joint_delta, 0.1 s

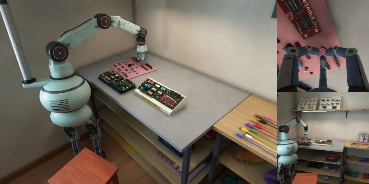R joints 59 62 56 7 59 58, 320 -575 46, 0 0 -100, -50 -86 0, 18, tips 0 -19 133, 13 8 132, -14 9 132. Torso joints 281. Base. Camera -1304 -469 805, 83 -2 -55, -7 -100 -6

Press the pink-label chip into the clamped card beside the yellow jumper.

R509441568502492546497t500501499i500498499m501499499 B500500500
